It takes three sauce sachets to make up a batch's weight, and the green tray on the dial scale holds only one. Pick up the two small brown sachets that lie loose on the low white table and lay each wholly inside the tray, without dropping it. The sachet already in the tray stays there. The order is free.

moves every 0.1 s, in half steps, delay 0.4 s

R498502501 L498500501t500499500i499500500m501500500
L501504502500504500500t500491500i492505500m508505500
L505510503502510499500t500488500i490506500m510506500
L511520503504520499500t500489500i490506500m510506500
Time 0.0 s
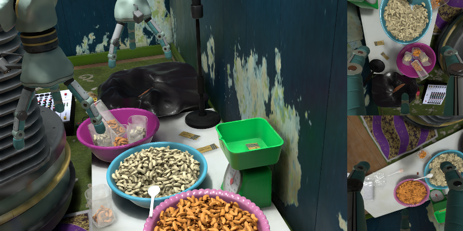C527 R438590417500600500571500570142t500418647i571541647m429541647e372542393 L468586501500600500429500430142t500582647i571459647m429459647e442539566

L516526505505528496500t500492500i491505500m509505500
L519532507507536496500t500494500i490506500m510505500e490526482
L521538508507542496500t500495500i490506500m510506500e485532479
L524540509510546497500t500495500i491505500m509506500e484536474
L526542509510548497500t500493500i490506500m510506500
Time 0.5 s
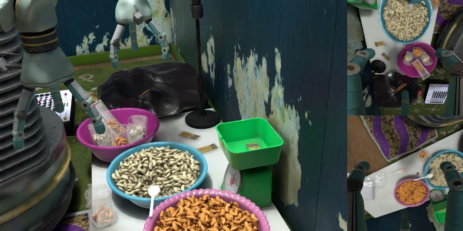C527 R438590417500600500571500570142t500418647i571541647m429541647e372542393 L469588502500600501426500433125t500571647i561465647m439465647e442540565

R499500498 L526542511509548495500t500492500i490506500m510506500
L526544509509548495500t500492500i490506500m510506500
L526544511509548495500t500492500i490506500m510506500
L526544509509548495500t500492500i489506500m511506500e482528476
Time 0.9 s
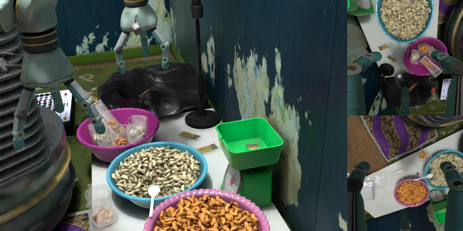C527 R438590417500600500571500570142t500418647i571541647m429541647e372542393 L473593503502600504413504451103t500564647i550471647m450471647e439545562

L526542509509548495500t500491500i489506500m511506500e483526478
L528542508509548495500t500490500i489506500m511506500e486522481
L528542510509548495500t500488500i489506500m511506500e492514488
L528542510509548495500t500488500i489506500m511506500e496508493
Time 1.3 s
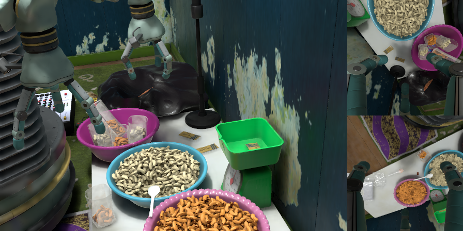C527 R438590417500600500571500570142t500418647i571541647m429541647e372541393 L477600505506599509403508477080t500554647i539478647m461478647e436550558

L526544511510548497500t500487500i489507500m511507500e499504496
L524544509510548497500t500487499i490506499m510506499e501500498
L526544511510548497500t500487499i494503499m506503499e504498501
L526542511509548495500t500487500i496502500m504502500
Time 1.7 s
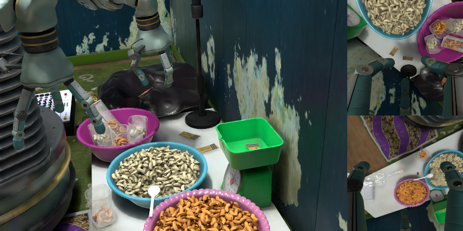C527 R438590417500600500571500570142t500418647i571541647m429541647e372541393 L483608506511599512401511507049t500540647i525486647m475486647e433555555

L526542511509550495500t500493500i499501500m501501500
L526542511509550495500t500493497i488507494m512507494
L524542509507548496500t500496500i499500500m501500500
L526542511507548496500t500492497i490505495m510505495
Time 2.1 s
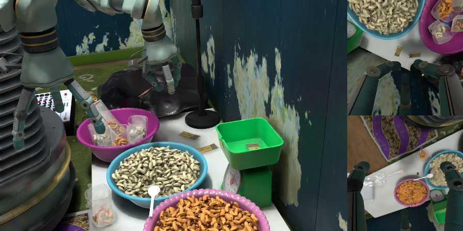C527 R438590417500600500571500570142t500418647i571541647m429541647e372541393 L487614508516598513406511531025t500526646i515491647m485491647e433555555

L526542511509548495500t500485493i484510489m516509489
L526542511510548497500t500499500i500501500m500501500
L526542511510548497500t500505503i507495504m493495504
L526542511510548497500
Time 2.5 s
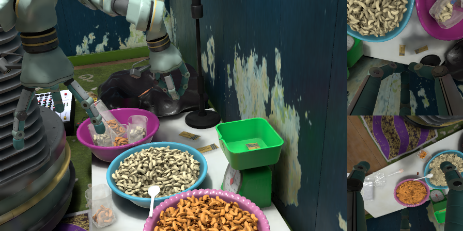C527 R438590417500600500571500570142t500418647i571541647m429541647e372542393 L491621510521597513418511556008t500516645i508495644m492495644e434554555

L526542511509548495500
L526542511509548495500t500501501
L526542511507548496500
L526542511507548496500m499500500
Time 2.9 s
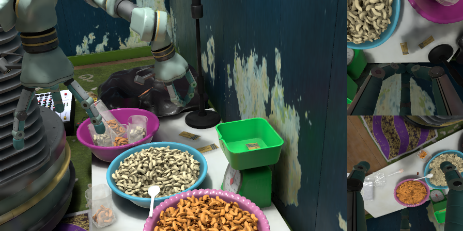C527 R438590417500600500571500570142t500418647i571541647m429541647e372542393 L496628511526596511436508577004t500512645i508496644m492496644e436552556

L526542511507548496500i501500500
L526540511509548495500
L524538511510544497500
L521532508508538498500
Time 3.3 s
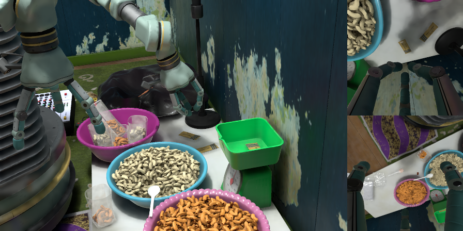C527 R438590417500600500571500570142t500418647i571541647m429541647e372542393 L501636513531595508463505593014t500515647i513492647m487492647e439551555

L517526507506530498500
L512520505503524497500
L507514504
L504508501502508499500
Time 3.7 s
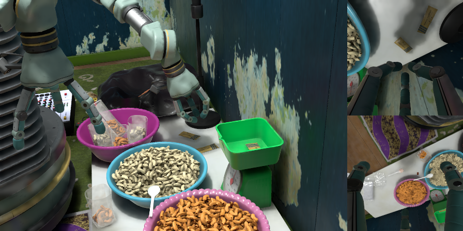C527 R438590417500600500571500570142t500418647i571541647m429541647e372542393 L505641515534594504485501599015t500515647i513492647m487493647e441551554

hold
hold
hold
L498514501499500498500t500495500i496502500m504502500
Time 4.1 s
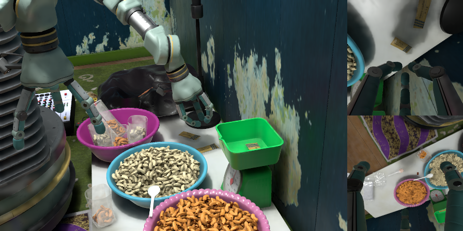C527 R438590417500600500571500570142t500418647i571541647m429541647e372542393 L507645516536593501501499600015t500515647i513492647m487493647e442550552

L501530502499500496500
L501550502500498494500t500495500i495502500m504502500
L502560501500498492500t500495500i495503500m505503500
L501568502500498492500t500495500i495503500
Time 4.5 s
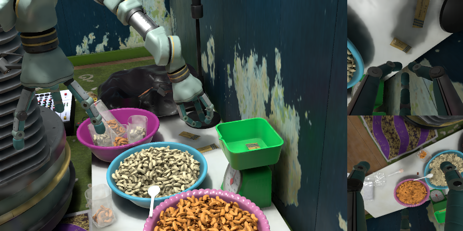C527 R438590417500600500571500570142t500418647i571541647m429541647e372542393 L508646515536593501502498600014t500515647i513492647m487493647e442551551

L501568504t500495500i495503500m505503500
L499562502t500496498i495503497m504503497
L500554500t500495497i494504496m506504496
L500542500t500494497i494504496m506504496
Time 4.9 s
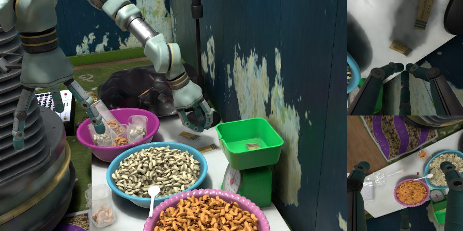C527 R438590417500600500571500570142t500418647i571541647m429541647e372542393 L508652516538593501501498600004t500510647i509495647m491495647e441554547

L500532500
L500518500
Lt500495498
L500504500
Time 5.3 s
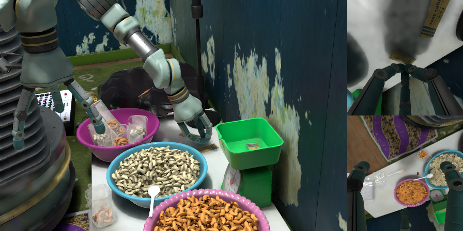C527 R438590417500600500571500570142t500418647i571541647m429541647e372542393 L508663516540592501501499600000t500507647i506496647m493496647e441559535

Li494504497
hold
Lm506503497
L500504500i494503497
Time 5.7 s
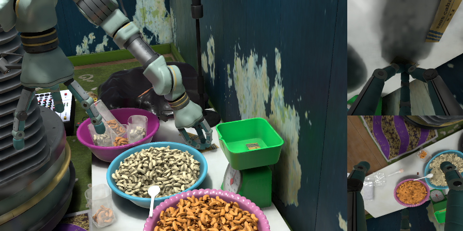C527 R438590417500600500571500570142t500418647i571541647m429541647e372542393 L508666516540592501501499600000t500507647i506496647m493496647e441560532

L500508500
L500512500
L500514500t500494496i492505495m509505495
L500514500t500491495i489508493m512507493
L500500500
